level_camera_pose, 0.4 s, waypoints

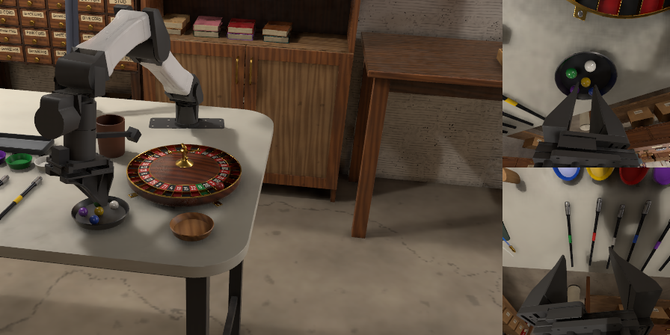R -716 494 1054, -3 100 2, 99 3 14, 75. L -267 582 968, -4 98 -19, 72 -10 -69, 26. Camera 621, 2 46 89, 100 -4 0
R321623514497600502599503514075 L433646492496598481572490431026

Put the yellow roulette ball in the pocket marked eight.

L433650491496598480572489431026
